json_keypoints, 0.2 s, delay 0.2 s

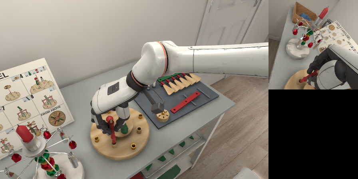R 508 293 154, 2 0 -100, 50 87 1, 5, tips 21 52 176, 34 77 178, 8 80 178, -14 61 79, -31 59 72. Base. Camera 188 417 644, 61 -40 -68, -55 -84 1
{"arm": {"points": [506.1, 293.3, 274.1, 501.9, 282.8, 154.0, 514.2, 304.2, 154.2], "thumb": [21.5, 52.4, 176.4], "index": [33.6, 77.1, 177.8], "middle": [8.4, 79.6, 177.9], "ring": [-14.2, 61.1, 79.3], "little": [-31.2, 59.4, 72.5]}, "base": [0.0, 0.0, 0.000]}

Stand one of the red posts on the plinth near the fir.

{"arm": {"points": [504.6, 292.4, 267.0, 502.2, 284.7, 146.9, 512.1, 302.1, 147.2], "thumb": [21.4, 60.1, 174.3], "index": [32.8, 74.1, 176.7], "middle": [8.1, 73.9, 175.3], "ring": [-14.3, 61.4, 78.7], "little": [-30.4, 58.8, 72.7]}}
